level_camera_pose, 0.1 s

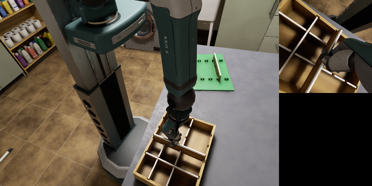R 87 603 288, 46 82 -35, -64 58 51, 0, tips 37 72 101, 20 55 126, 5 40 64. Base. Camera 671, -8 73 68, 99 11 0
R522651322546582465436558551000t500500500i500500500m500500500 B500500500

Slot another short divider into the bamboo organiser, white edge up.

R522654322546582465436558551000t487504497i502496499
